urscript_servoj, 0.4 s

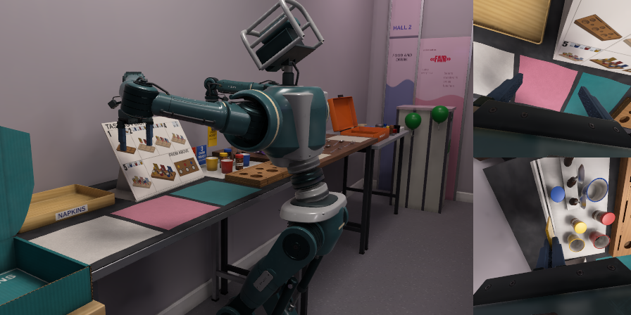R joints 104 41 -99 55 -81 97 106, 583 -369 1028, 0 0 -100, -100 5 0, 3. L joints 110 55 -97 101 -76 98 -133, 452 268 1043, 0 0 -100, 0 -100 0, 110. Torso joints 366. Base. Camera -527 1252 1263, 50 -84 -19, -86 -52 0
servoj([1.8229, 0.7216, -1.7314, 0.9649, -1.4211, 1.6853, 1.8534]) # right
rq_move(247) # right
servoj([1.9268, 0.9549, -1.6849, 1.7648, -1.3349, 1.7052, -2.3274]) # left
rq_move(0) # left
set_torso([0.366])
set_base([0.000, 0.000, 0.0000])

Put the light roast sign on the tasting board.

servoj([1.8730, 0.8058, -1.7156, 1.1876, -1.4055, 1.7200, 1.9961]) # right
